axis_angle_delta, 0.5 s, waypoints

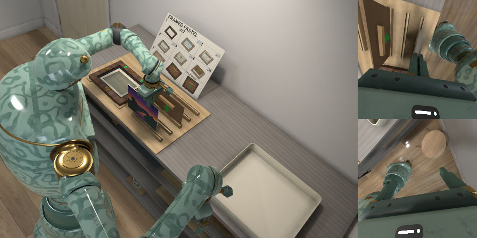R 362 -439 281, 0 1 -100, 1 -100 -1, 110. L 410 100 194, 1 0 -100, -91 -41 -1, 3. Base. Camera 85 -730 1162, 33 56 -76, 92 -36 13

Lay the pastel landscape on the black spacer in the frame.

right position: 0.0 0.0 0.0; rotation: -0.99 -0.13 -0.03 0.1
left position: -2.3 8.8 1.4; rotation: 0.00 0.01 1.00 30.7; gripper: 0.0
base: 0.0 0.0 0.0
